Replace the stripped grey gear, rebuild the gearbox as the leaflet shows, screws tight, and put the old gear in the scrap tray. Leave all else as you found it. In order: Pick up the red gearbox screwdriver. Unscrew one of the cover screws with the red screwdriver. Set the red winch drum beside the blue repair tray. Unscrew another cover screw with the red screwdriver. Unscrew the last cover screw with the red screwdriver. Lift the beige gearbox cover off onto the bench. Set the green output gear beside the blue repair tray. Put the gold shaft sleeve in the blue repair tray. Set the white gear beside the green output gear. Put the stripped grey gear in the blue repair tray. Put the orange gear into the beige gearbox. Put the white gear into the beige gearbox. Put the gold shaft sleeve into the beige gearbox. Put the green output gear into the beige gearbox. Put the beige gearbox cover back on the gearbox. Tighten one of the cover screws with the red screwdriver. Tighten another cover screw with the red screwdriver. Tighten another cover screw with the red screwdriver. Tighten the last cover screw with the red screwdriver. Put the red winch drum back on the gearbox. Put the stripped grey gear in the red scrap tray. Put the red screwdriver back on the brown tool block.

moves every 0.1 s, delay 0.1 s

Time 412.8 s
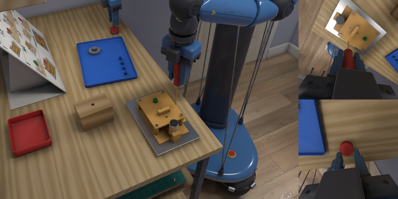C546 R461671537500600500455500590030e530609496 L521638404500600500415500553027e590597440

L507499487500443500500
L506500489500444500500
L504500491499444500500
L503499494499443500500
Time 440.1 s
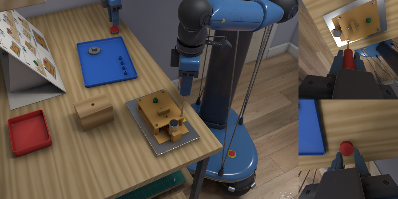C546 R461671537500600500455500590030e530609496 L525639396500600500497500600027e591597438

L500500500500443500500
L500499500500443500500
L500499500500444500500
L500500501500444500500
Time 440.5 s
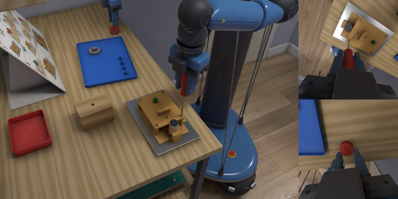C546 R461671537500600500455500590030e530609496 L525639396500600500422500562027e591597437

L500500501500443500500
L500500500500443500500
L500501500500444500500
L500502500500444500500
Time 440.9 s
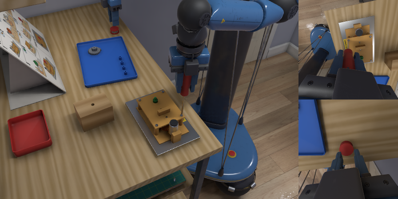C546 R461671537500600500455500590030e530609496 L525639396500600500402500480027e591597438

L500503500500448500500
L500503500500471500500
L500503500500497500500
L500503500500511500500
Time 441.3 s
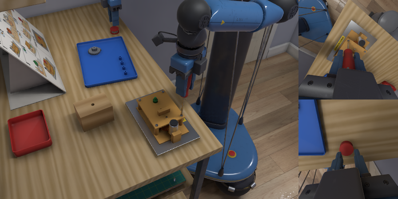C546 R461671537500600500455500590030e530609496 L525640396500600500437500422027e591597437

L500502501500519500500
L500502501500534500500
L500502500500549500500
L501502500501555500500
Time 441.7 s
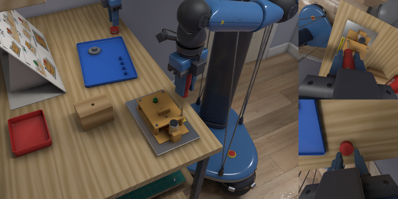C546 R461671537500600500455500590030e530609496 L525640396500600499416500445027e591597438

L501502500501555500500
L500502500500555500500
L500502500500556500500
L500502500500556500500
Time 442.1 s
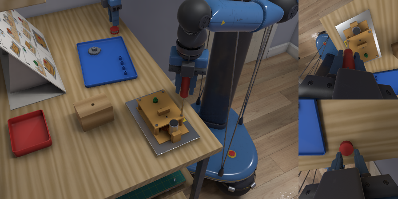C546 R461671537500600500455500590030e530609496 L525640396500600500403500526027e591597438

L501502500500556500500
L501502500500556500500
L500502500500556500500
L500502500500556499500
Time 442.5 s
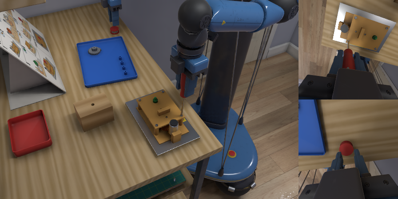C546 R461671537500600500455500590030e530609496 L525640396499600500455500589027e592598438

L500502500500556499500
L500502500500556500500
L500502500500556500500
L500502500500556500500
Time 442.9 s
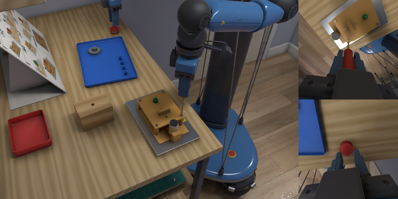C546 R461671537500600500455500590030e530609496 L525640396500600500538500593027e591597438

L500502500500556500500
L500502500500555500500
L500502500500555500500
L500502500500556500500
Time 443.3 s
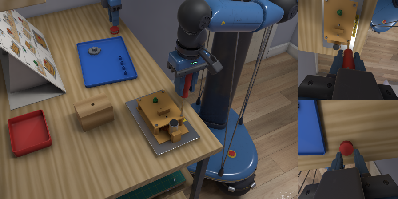C546 R461671537500600500455500590030e530609496 L525640396500600500594500533027e591597438

L500502500500556500500
L500502500500556500500
L500502500500552500500
L500502500500532500500
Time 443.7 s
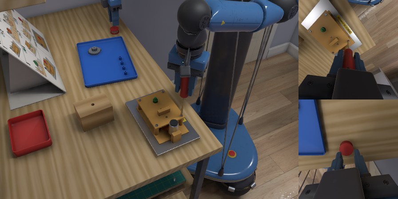C546 R461671537500600500455500590030e530609496 L525640396500600500587500451027e591597438

L500502500500511500500
hold
hold
L500498500500498500500
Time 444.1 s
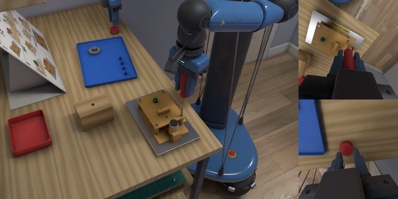C546 R461671537500600500455500590030e530609496 L525640396500600500570500429027e591597438

L500495500500492500500
L500495500500473500500
L500497500500453500500
L501499500500445500500
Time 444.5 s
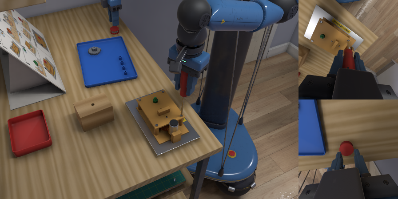C546 R461671537500600500455500590030e530609496 L525639396500600500584500445027e591597438

L501499500500444500500
L500499500500443500500
L500500500500444500500
L500500500500444500500
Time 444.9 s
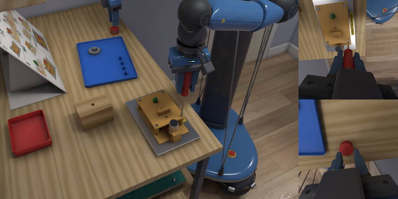C546 R461671537500600500455500590030e530609496 L525639396500600500596500528027e591597438

L501500500500443500500
L501499500500443500500
L500499501500444500500
L500499501500444500500
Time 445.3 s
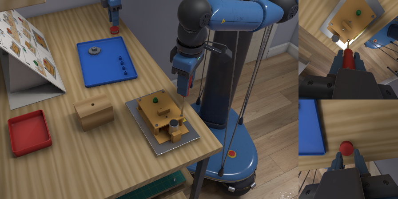C546 R461671537500600500455500590030e530609496 L525639395500600500540500592027e591597438

L500500500500443500500
L500500500500443500500
L500500500500444500500
L500499500500444501500
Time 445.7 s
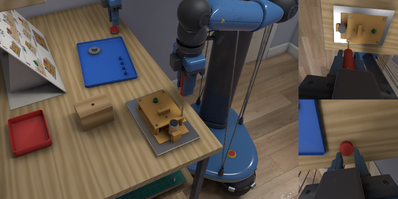C546 R461671537500600500455500590030e530609496 L525639396501600500455500589027e591597438

L500499500500443501500
L500500501500443500500
L500500501500444500500
L500500500500444500500
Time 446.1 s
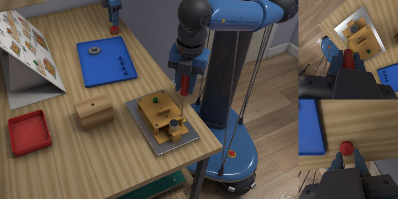C546 R461671537500600500455500590030e530609496 L525639396500600500403500523027e591597438

L500501500500444500500
L500502500500443500500
L500503500500448500500
L500503500500472501500
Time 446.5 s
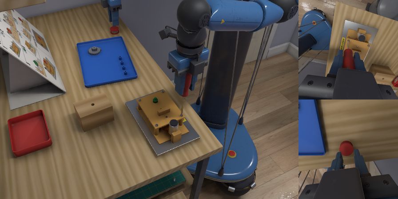C546 R461671537500600500455500590030e530609496 L525640396500600500420500440027e591597438

L500503500500497501500
L500503500500511500500
L500503500500519500500
L500502500500534500500
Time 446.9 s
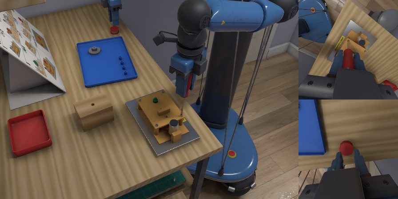C546 R461671537500600500455500590030e530609496 L525640396500600500431500427027e591597438

L500502500500548500500
L500502500500554500500
L500502500500555500500
L500502500500555500500
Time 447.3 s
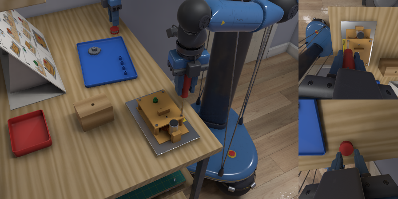C546 R461671537500600500455500590030e530609496 L525641396500600500401500483027e591597438

L500502500500555500500
L500502500500555500500
L500502500500555500500
L500502500500555500500
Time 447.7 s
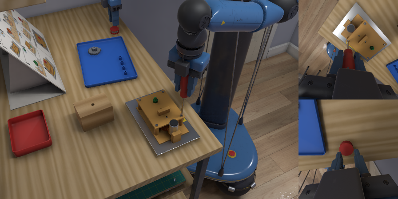C546 R461671537500600500455500590030e530609496 L525641396500600500421500562027e591597438

L500502500500556500500
L500502500500556500500
L500502500500555500500
L500502500500555500500
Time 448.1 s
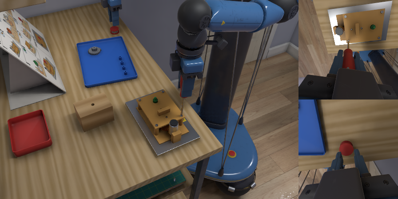C546 R461671537500600500455500590030e530609496 L525641396500600500494500600027e591597438

L500502500500551500500
L500502500500532500500
L500502500500512500500
hold
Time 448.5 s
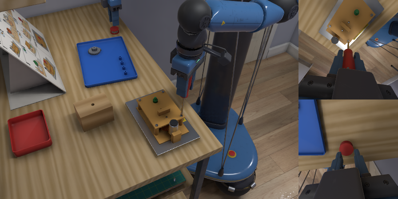C546 R461671537500600500455500590030e530609496 L525641396500600500558500582027e591597438

hold
L500502500500524500500
L500502500500547500500
L500502500500554500500
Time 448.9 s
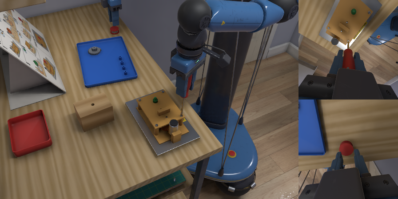C546 R461671537500600500455500590030e530609496 L525641396500600500570500571027e591597438

L500502500500555500500
L500502500500556500500
L500502500500553500500
L500502500500534500500
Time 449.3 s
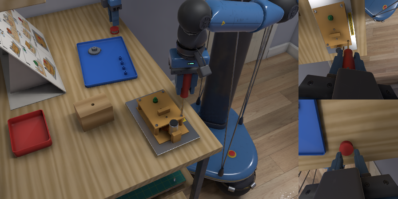C546 R461671537500600500455500590030e530609496 L525641396500600500600500499027e591597438

hold
L500502500500505500500
hold
L500502500500502500500
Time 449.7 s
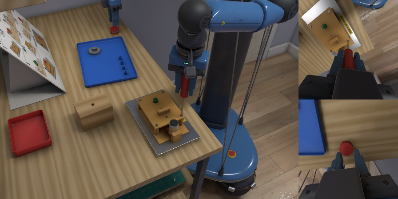C546 R461671537500600500455500590030e530609496 L525641395500600500596500472027e591597438

L500501500500496500500
L500499500500489500500
L500496500500491500500
L500494500
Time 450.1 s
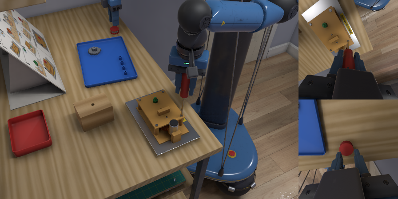C546 R461671537500600500455500590030e530609496 L525641396500600500598500480027e591597438

L500495500
hold
hold
hold
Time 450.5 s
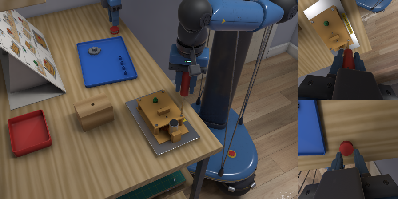C546 R461671537500600500455500590030e530609496 L525639395500600500598500483027e591597437

R500500498500515500530 L500494500
R499501497500531500500 L500487499500499500500
R499501497500534500500 L498481493499497501500
R500500498500529500500 L496477485498494503500
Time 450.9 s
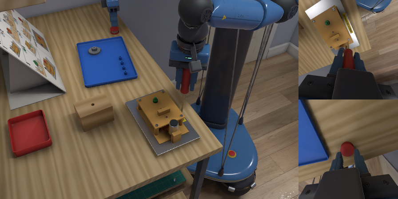C546 R461671536500600500484500599030e530609496 L525635395499600500599501484027e591597437

R500500499500517500500 L497473470497487504500
R500500499500506500500 L501471455497480505500
L504471448498477505500
L506471446499476504500
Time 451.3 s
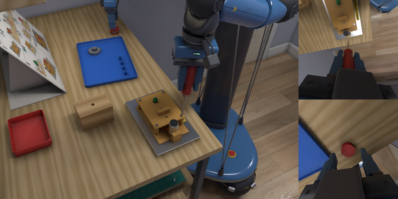C546 R461671535500600500506500600060e530609496 L525623379493600495599507507027e588593430

L508470447499475503500
L510469448499475503500
L512469450500475502500
L514470450501474501500
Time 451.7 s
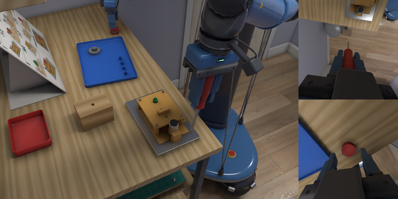C546 R461671535500600500506500600060e530609496 L529610356491599491589512544027e585584416

L516470451502474500500
L517470455503475500500
L515475464503479499500
L512482476502484499500
